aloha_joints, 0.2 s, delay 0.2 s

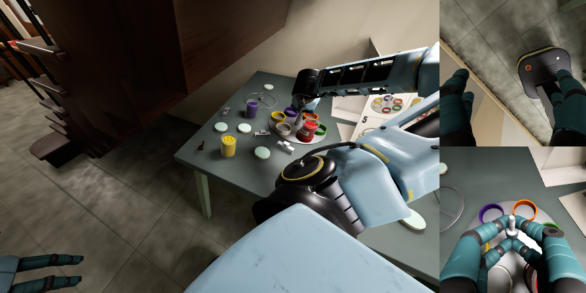R joints 40 140 -66 122 -121 57 10, 225 -702 108, 6 -75 -65, -100 -8 0, 0, tips 20 -7 130, 19 6 131, -19 4 129, -19 -7 130. L joints 87 58 -78 129 -85 98 -39, 364 178 50, 0 0 -100, -34 -94 0, 112, tips 19 66 131, 19 -66 131, -19 -66 131, -19 66 131. Torso joints 519. Base. Head -47 46. Camera 106 -60 440, 47 -51 -72, -73 -68 0
[1.515, 1.014, -1.360, 2.250, -1.488, 1.716, -0.681, 1.00, 0.019, 0.066, 0.131, 0.019, -0.066, 0.131, -0.019, -0.066, 0.131, -0.019, 0.066, 0.131, 0.706, 2.441, -1.145, 2.129, -2.104, 1.002, 0.171, 0.00, 0.020, -0.007, 0.130, 0.019, 0.006, 0.131, -0.019, 0.004, 0.129, -0.019, -0.007, 0.130, 0.519, 0.000, 0.000, 0.000, -0.820, 0.804]

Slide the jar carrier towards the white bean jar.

[1.515, 1.015, -1.359, 2.250, -1.487, 1.717, -0.680, 1.00, 0.019, 0.066, 0.131, 0.019, -0.066, 0.131, -0.019, -0.066, 0.131, -0.019, 0.066, 0.131, 0.706, 2.441, -1.153, 2.141, -2.136, 1.006, 0.199, 0.21, 0.019, -0.021, 0.130, 0.019, 0.019, 0.131, -0.019, 0.017, 0.130, -0.019, -0.017, 0.130, 0.519, 0.000, 0.000, 0.000, -0.818, 0.803]
